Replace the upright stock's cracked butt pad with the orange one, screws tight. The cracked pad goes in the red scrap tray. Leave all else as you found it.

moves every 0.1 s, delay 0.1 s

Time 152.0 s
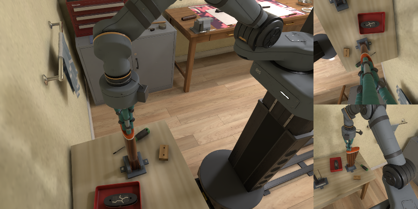C546 R475625343499600500415499447008e523524364

R500500500500558499500
R500500500501558500500
R500500500501558500500
R500500500500558500500
R500500500500558500500
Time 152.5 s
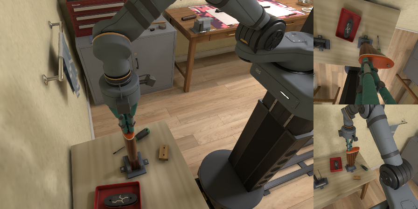C546 R475625343500600500414500550008e523523362

R500500500500558500500
R500500500500558500500
R500500500500558500500
R500500500500558500500
R500500500501557500500
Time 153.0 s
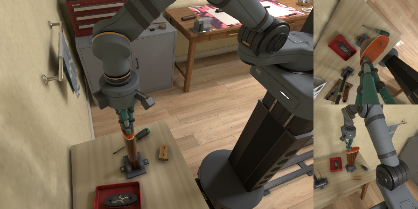C546 R475625343500600499505501600008e523522360

R500500500501557500500
R500500500500558500500
R500500500500558500500
R500500500500558500500
R500500500501558500500e500500499
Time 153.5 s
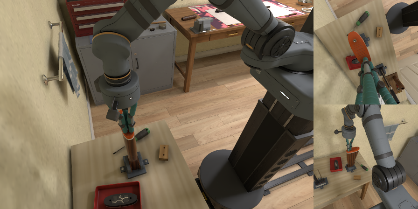C546 R475626343500600500590500543008e524522358

R500500500501558500500
R500500500500558500500
R500500500500558500500
R500500499501558500500
R500500500501558500500
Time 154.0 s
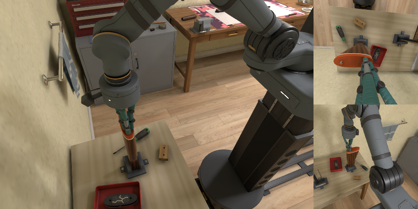C546 R475626343500600499579500439008e524523356

R500500500500557500500
R500500500500553500500
R500500499501534500500
hold
R500500500500502500500
